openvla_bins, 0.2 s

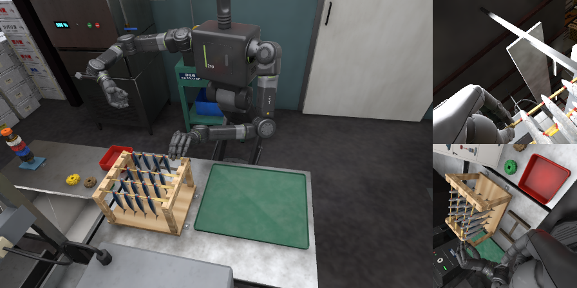R -393 -191 1077, 88 23 -41, -7 93 37, 16, tips 15 25 124, 16 69 126, 6 43 74, -10 40 66, -22 40 59. L -165 46 943, -28 80 -53, 23 59 77, 0, tips 16 -39 124, 22 -52 126, 5 -51 125, -13 -50 121, -27 -49 109. Base. Camera 876, -7 -73 -68

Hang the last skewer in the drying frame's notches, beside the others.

128 128 128 128 128 128 43 128 128 128 128 128 128 128 128 128 128 128 128 128 128 128 128 132 128 128 126 128 1 128 128 128 128 128 128 128 128 128 128 128 128 128 128 128 128 128 128
